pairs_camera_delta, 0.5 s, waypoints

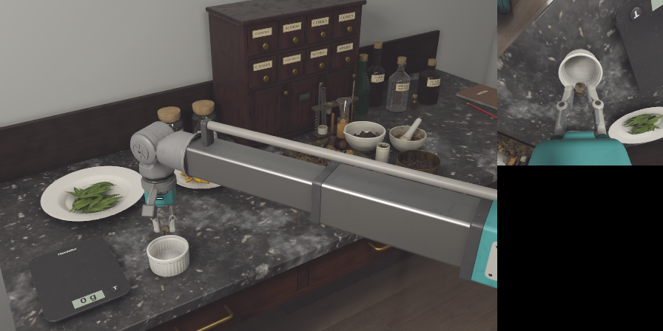R -175 127 1085, 3 87 49, -100 2 2, 19. Camera 744, -3 -87 -49

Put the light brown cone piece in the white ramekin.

position x=+2 y=+51 z=+29 rotation rx=+0.0 ry=+0.0 rz=+0.0 grip=-3
